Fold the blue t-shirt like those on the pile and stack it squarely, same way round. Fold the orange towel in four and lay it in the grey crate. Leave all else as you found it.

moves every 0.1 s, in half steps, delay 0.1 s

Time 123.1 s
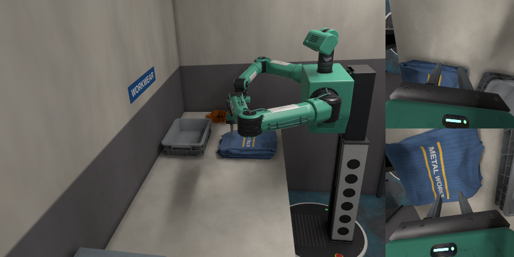C525 R559703704500600500402500520039e608642784 L544703641500600500402500521038e548641548

hold
R503498518500486500503
R504496537500470500505
R506496547500466500500
R507496551500466500500
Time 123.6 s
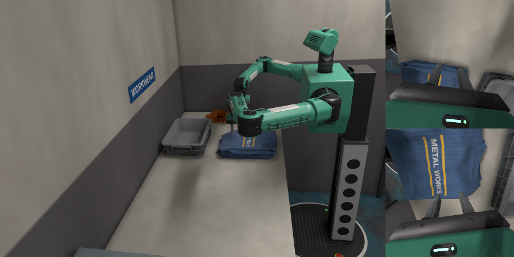C525 R559702712500600500400500500044e613642787 L544703641500600500402500521038e548641548

R507498555500466500500
R505498558500466500505
R505498562501464502500
R504498565501464502500
R505498567500466500500
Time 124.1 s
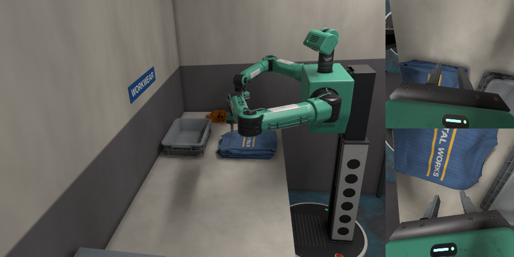C525 R560702728500600500405499470049e627643795 L544703641500600500402500521038e548641548

R505500569500466500504e543498517
R506502571502466499500e546496519
R505504573502466499500e543500516
R505504573500466500500
R503506574501464502504
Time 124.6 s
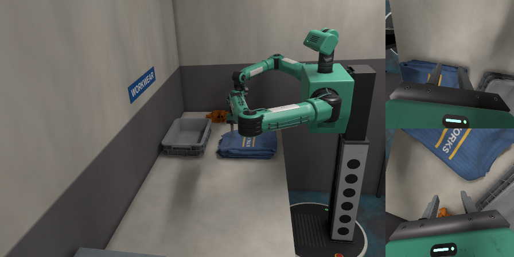C525 R561703748500600500419500441053e640643800 L544703641500600500402500521038e548641548

R502510572501464502500
R502510572500466500500
R502514572502466499500
R502518570502466499504
R500520566501466502500
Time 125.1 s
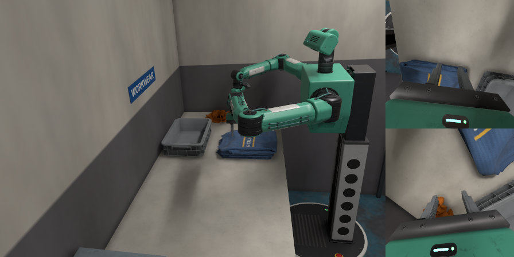C525 R561707769500600500443500418061e649645802 L544703641500600500402500521038e548641548

R499522565501464502500
R500526560502464499500e505500502
R498530555502466499504
R496534549501468502500
R496538545501470502500
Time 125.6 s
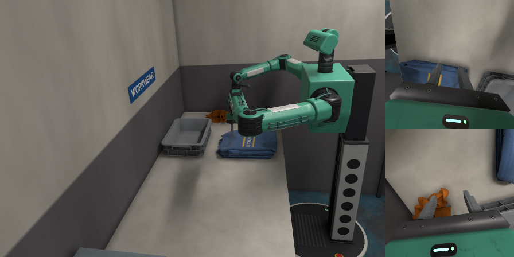C525 R560717786500600500475499403065e652646802 L544703641500600500402500521038e548641548

R495538536501482502500
R495540530
R494538522502500499500
R495534515
R498518507
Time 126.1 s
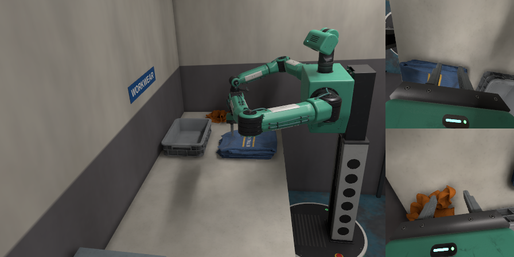C525 R559727793500600500480500402065e650649802 L544703641500600500402500521038e548641548

R501504502
hold
hold
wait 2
R500496496
hold
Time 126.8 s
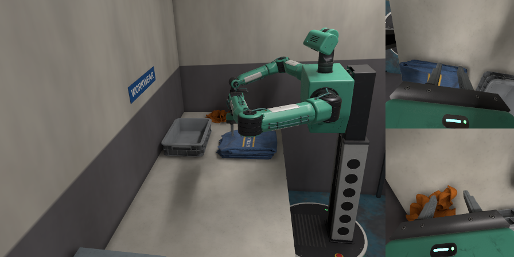C525 R558728794500600500480500402065e650650802 L544703641500600500402500521038e548641548

R500496496
hold
hold
hold
R501508497500500500495
R499518498500500500489
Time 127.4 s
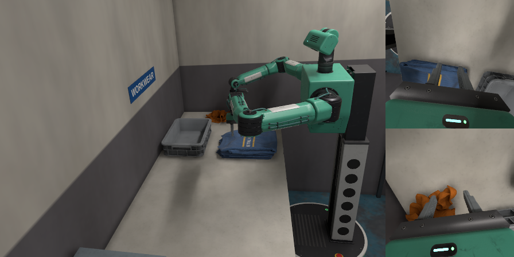C525 R558729793500600500480500402063e649650802 L544703641500600500402500521038e548641548

R498524501
R498528501500500500495
R500530500
R500532500500500500494
R498534501
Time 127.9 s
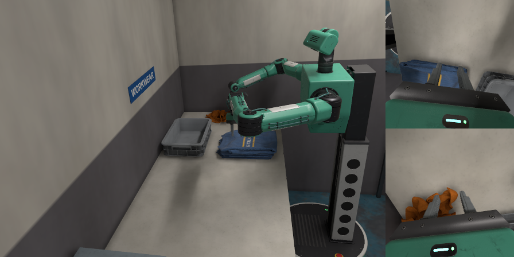C525 R557737794500600500480500402043e647653801 L544703641500600500402500521038e548641548

R497534499
R497534499
R498532501e481504495
R498530501e481504495
R497526499e483512494
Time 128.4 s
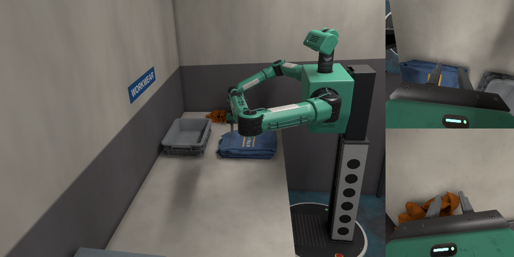C525 R556747794500600500480500402043e643655800 L544703641500600500402500521038e548641548

R499524498
R499520498
R499510498
R501500497
hold
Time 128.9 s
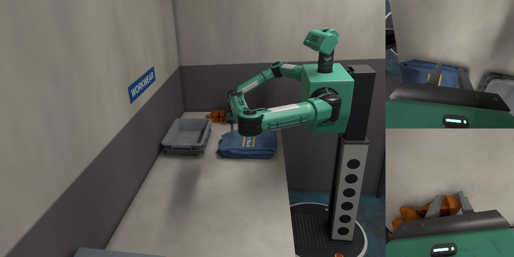C525 R556752794500600500480500402043e641657799 L544703641500600500402500521038e548641548

hold
R501498497501500502491
hold
hold
hold
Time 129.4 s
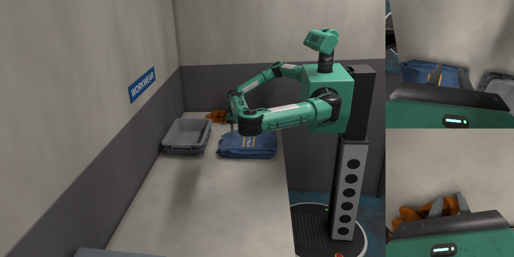C525 R556752794499600500480500402034e642657799 L544703641500600500402500521038e548641548

R502496499500500500490
R502496499500500500492
hold
hold
hold
R501498497
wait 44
R501496497500500500490
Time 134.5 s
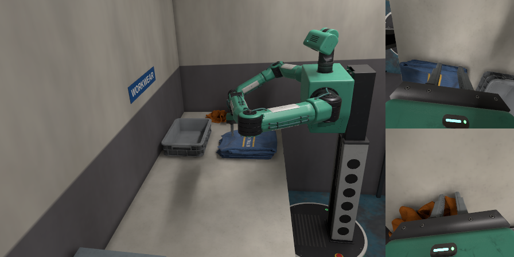C525 R556752794500600500480500402026e642657799 L544703641500600500402500521038e548641548

hold
hold
hold
R502498499502500499492
R502498499502500499492
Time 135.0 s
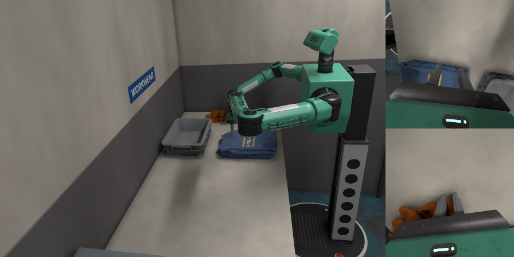C525 R556752794500600500480500402005e641657799 L544703641500600500402500521038e548641548

R501498497500500500504
hold
hold
R501496497500500500495
hold
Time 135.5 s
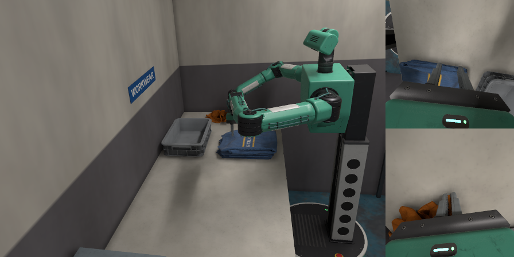C525 R556752794500600500480500402003e641657799 L544703641500600500402500521038e548641548

hold
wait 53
R498478501
R495460504500502500500
R491450506500504500500
R491450506500506500500
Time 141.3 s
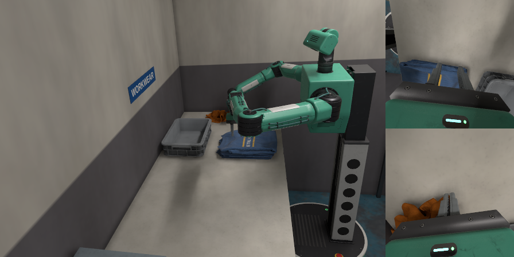C525 R555747795500600500479500402003e642655800 L544703641500600500402500521038e548641548

R493448503500506500500
R492444501500506500500
R489442500500506500500
R489440500500506500500
R489438498500508500500
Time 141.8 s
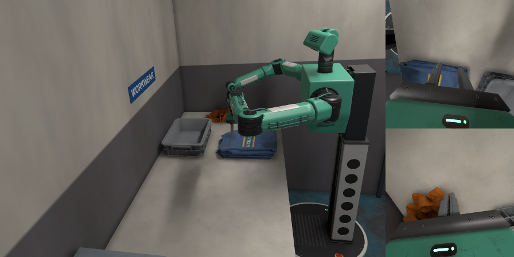C525 R552732796500600500474500404003e643651800 L544703641500600500402500521038e548641548

R489436498500510500500
R488436496502510499500e489476498
R488434496502510499500
R490432495500510500500
R490432495500510500500
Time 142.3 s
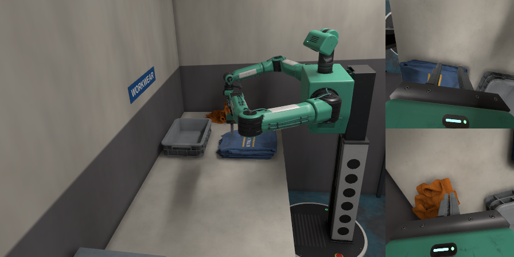C525 R548715796500600500465500406003e642646800 L544703641500600500402500521038e548642548

R491432495500510500500
R493430492500510500500
R495430493500510500500
R497432493500510500500
R498432490500512500500
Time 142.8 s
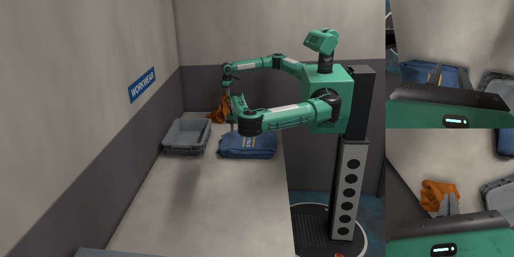C525 R546697795500600500456500410003e640641799 L544703641500600500402500521038e548642548

R500432489500512500500
R499432487500510500500
R499434486500510500500
R499436486500510500500e489472494
R500438485500510500500e484472493
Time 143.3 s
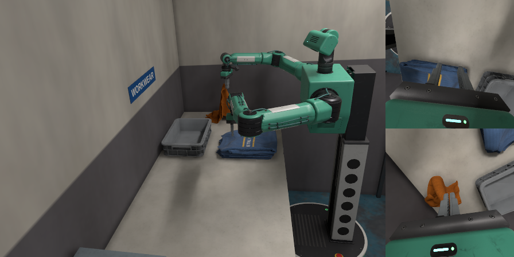C525 R545679793500600500448500415003e638635799 L544703641500600500402500521038e548641548

R500438485502512499500
R500440483502510499500
R498440484500510500500
R498444484500510500500
R500446483500508500500
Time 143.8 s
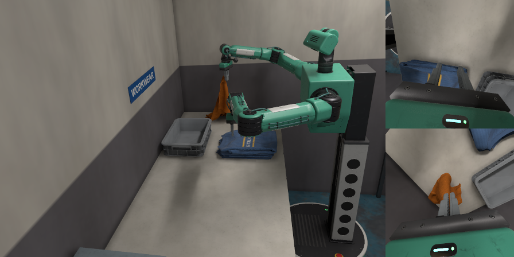C525 R544663789500600500439500421003e635630797 L544703641500600500402500521038e548641548

R500448483500508500500
R498450484500508500500
R499456486501508502500
R500474489
R502490495
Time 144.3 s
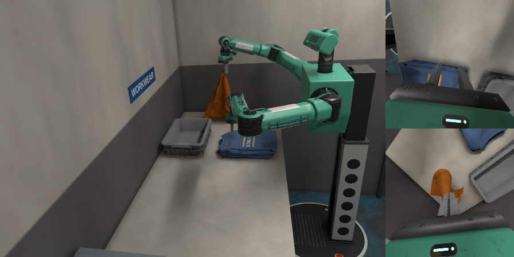C525 R544651785500600500434500425003e633626795 L544703641500600500402500521038e548641548

hold
hold
hold
hold
hold
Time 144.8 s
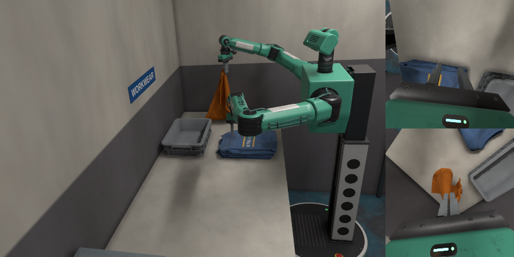C525 R544650785500600500434500425003e633626795 L544703641500600500402500521038e548641548

hold
R503498497
hold
hold
hold
